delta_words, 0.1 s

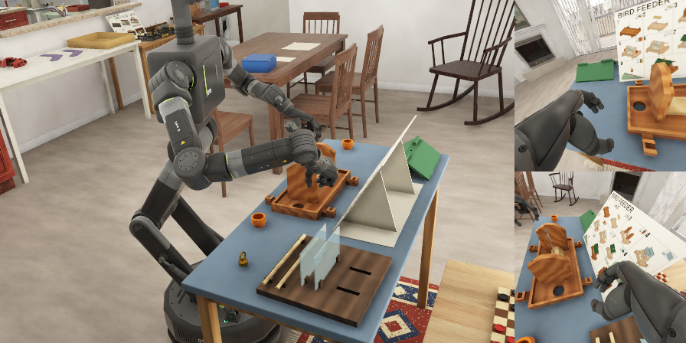R 123 685 1282, -24 90 36, 90 8 42, 20, tips 15 29 124, 24 64 125, 7 64 125, -10 40 66, -21 39 59. L 143 747 1766, 10 93 -37, -99 10 -1, 60, tips 15 -9 124, 24 -84 125, 7 -84 125, -9 -40 66, -21 -40 59. Base. Camera 860, -3 44 90, 100 8 0

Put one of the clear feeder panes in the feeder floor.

R left 2 down 1 near 40 cw 10 close 1t500500500i500500500m500500500r500500501l500500501 L right 0 open 1t500500500i500500500m500500500r500500500l500500499 B500500500
